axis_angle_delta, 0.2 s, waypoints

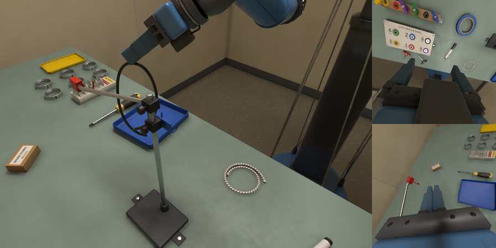R 661 -329 332, 47 -64 -61, -87 -46 -19, 4. L 683 216 332, 0 0 -100, 0 -100 0, 94. Camera 930 24 530, -58 -49 -65, -63 78 -1

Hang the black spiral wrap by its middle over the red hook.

right position: 1.4 -0.7 0.8; rotation: 0.16 -0.99 -0.05 0.8; gripper: 0.0
left position: -0.1 0.0 0.0
